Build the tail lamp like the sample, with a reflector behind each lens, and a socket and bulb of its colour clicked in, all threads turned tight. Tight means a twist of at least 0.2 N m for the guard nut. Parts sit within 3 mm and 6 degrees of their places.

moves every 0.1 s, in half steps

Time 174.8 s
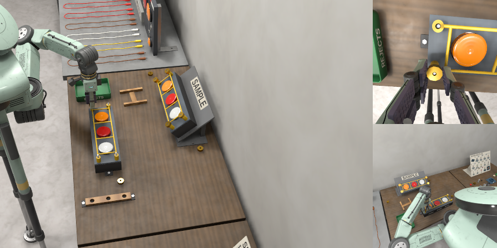C544 R419829613500600500518500402024e347787664

R500500500498622500500e498500500
R500500500498622500500e494490496
R500500500498624500500e498500500
R500500500498624498500e500506500
R502500500498624498500e502510502
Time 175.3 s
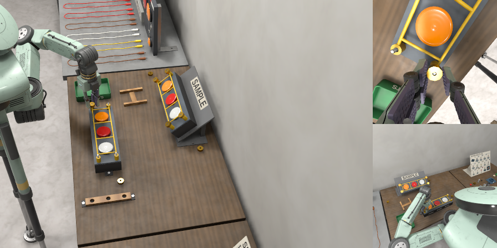C544 R419829614500600500420500440024e346787664

R502500500498624500500e502504502
R502500500500624500500e502498500
R502500500500626498500e496496498
R502500500498626498500e500504500
R502500500498626500500e502504502
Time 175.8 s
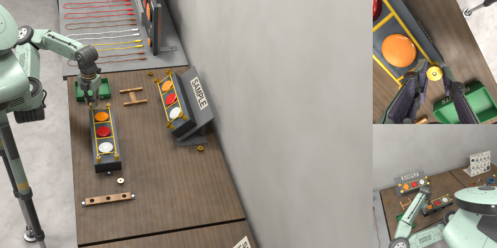C544 R419829614500600500411500545024e346787664

R502500500498628498500e500504500
R500498500500618498500e500506502
R500498500500578498500e502508502
R500500500500532500500
hold
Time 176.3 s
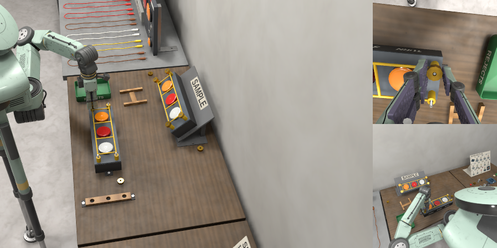C544 R419829614500600500469500595024e347789664

hold
R502500500500550500490e498496500
R502500500500592500500e512514505
R502500498500576498500
R500500500
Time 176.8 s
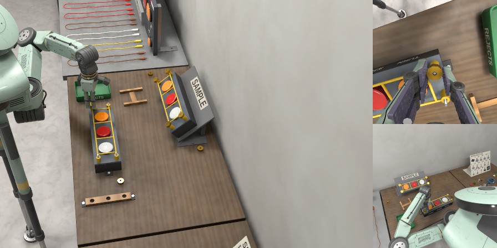C544 R419829614500600500511500599024e349791665

hold
hold
R498500500500502502500
hold
hold
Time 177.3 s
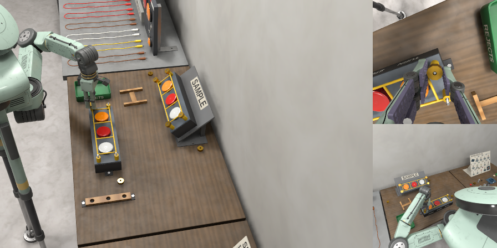C544 R419829614500600500513500599024e349791665

R498500500500502500514
hold
hold
hold
hold
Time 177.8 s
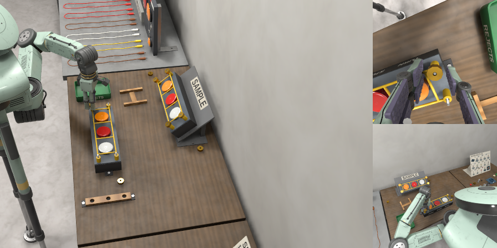C544 R419829614500600500514500599038e348792665

hold
R504484504
R508458510e504476496
R521450529500484500500e489446484
R541466558500456500500e479430477
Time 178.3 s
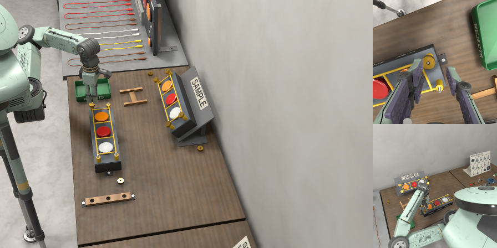C544 R422822618500600500506500600038e348786664

R556488580500426500507e487438477
R560504587500404500500e499450482
R562514587500390500500e509456484
R560516587502386500500e524482497
R562518587502382500500e534498505
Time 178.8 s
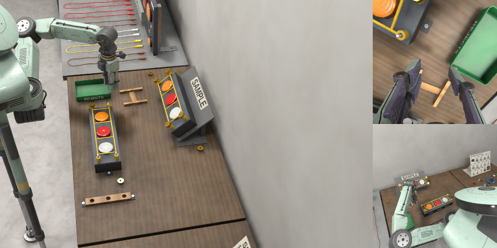C544 R437823640499600499425500566045e349774660

R562520587502384498500e543518514
R562520587502384500500e547514512
R560522585502384500500e548500504
R562520585502386500500e552510506
R562520587502384500500e558518507
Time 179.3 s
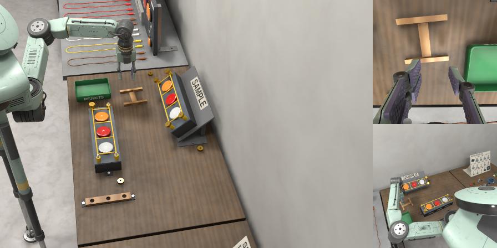C544 R453828663500600499405499469045e362776662

R560522585502386500500
R560522585504386500500
R562522585502384500500e570502493
R562524585502386500500e576506491
R562528585502406500500e584522490
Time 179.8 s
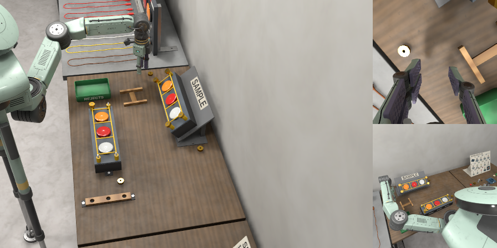C544 R469833686499600499476499403045e380779662

R560536581502444498500e584536490
R549546566504476498500e570538491
R530554539e540536498
R513546515e514526503
Re502512504
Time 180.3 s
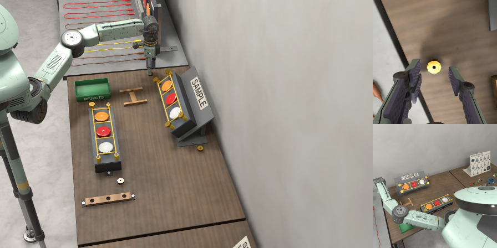C544 R477844698500600500494500400045e395788660

R502506500
R500502498500500500500
hold
R500510500
R502524502
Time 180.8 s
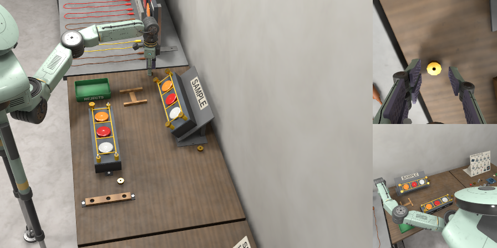C544 R477845698500600500493500400045e395788660

R500530502
R500524500
R500512500
hold
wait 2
R500500498500500500471
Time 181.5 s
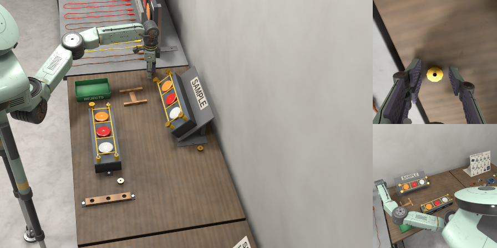C544 R477850698500600500493500400045e394791661

hold
R500500500
hold
hold
hold
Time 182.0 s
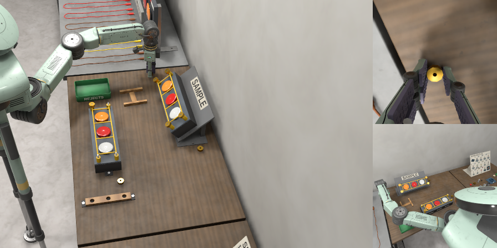C544 R477850698500600500493500400024e394791661

hold
hold
hold
hold
R498486496
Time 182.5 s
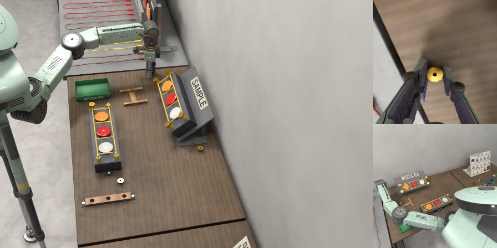C544 R477850698500600500493500400024e394791661

R496460490e494474496
R485440473500490500500e476456497
R472434447500472500500e454446500
R461444426498452500500e438450503
R454452414498432500500e432464505
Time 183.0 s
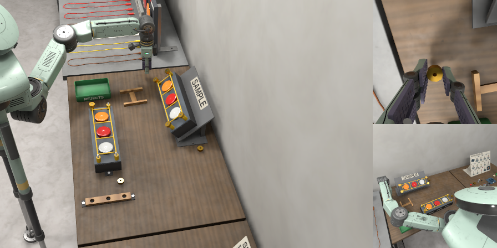C544 R472837688501600501512501401024e385780661

R452460410498418502500e434478505
R452466408496414502500e442486505
R452468406496414502500e446496506
R452466408498414500500e450492502
R452468408498414500500e456494500
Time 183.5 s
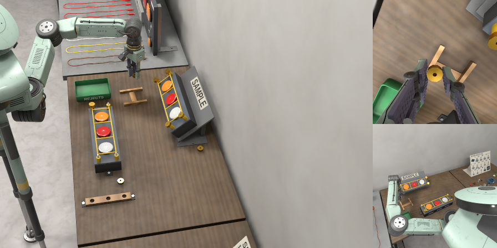C544 R460827664500600501576500435024e370776662

R452466404498410502500e460486496
R452468408498412502500e468488495
R452466408498414502500e470484493
R452468408498414500500e476494497
R452466406498412500500e482494497
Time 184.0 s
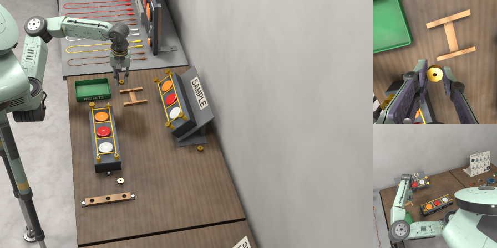C544 R447819639501600501600499509024e360772660

R452470408498422502500e486490495
R454474410498442502500
R463488426498466500500
R474506449498484500500
R487516473
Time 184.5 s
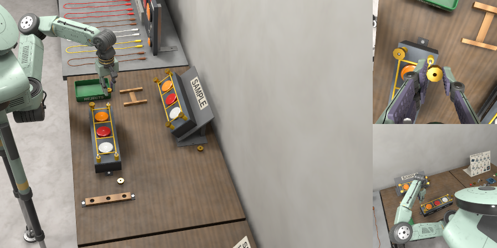C544 R437815619500600501586499551024e356768658

R495510488
hold
hold
hold
R500524500
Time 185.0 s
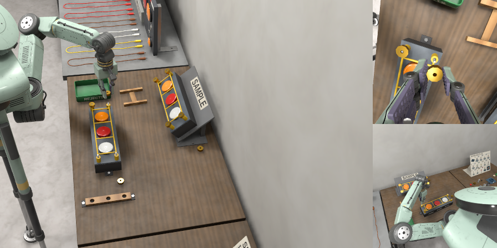C544 R436816618500600500586500552024e356768658

R500544498
R500548498
R500536500
R500526500
R500522500
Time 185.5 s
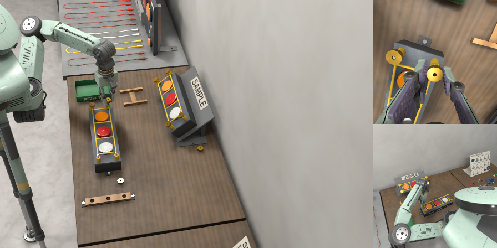C544 R436827617500600500586500551024e357772660

R500520500
R500518500
R500510500
hold
hold
R502502500500550500500e509526512
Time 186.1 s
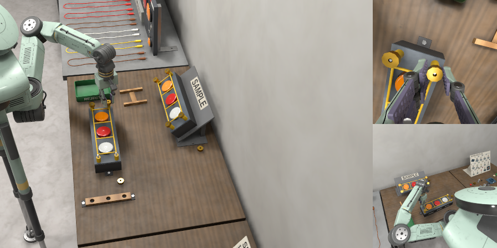C544 R436829617500600500586500551024e357773661

R502502500498600500500
R502502500498622500500e523564525
R502502500498626500500
R502502500500628498500e512532509
R502502500498626498500e500502500
